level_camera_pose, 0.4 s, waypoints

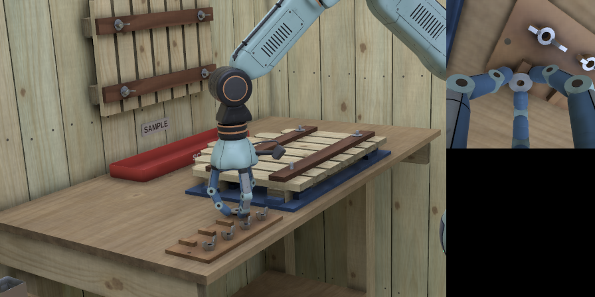R 3 442 1278, 0 100 0, -59 0 -81, 23, tips 0 -19 147, 17 10 147, -17 10 147. Base. Camera 467, -1 24 97, 100 6 0
R501611570500600500441500419023t500500500i500500500m500500500 B500500500

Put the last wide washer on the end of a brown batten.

R501605570500600500441500419008t500505498i494496496m506496496
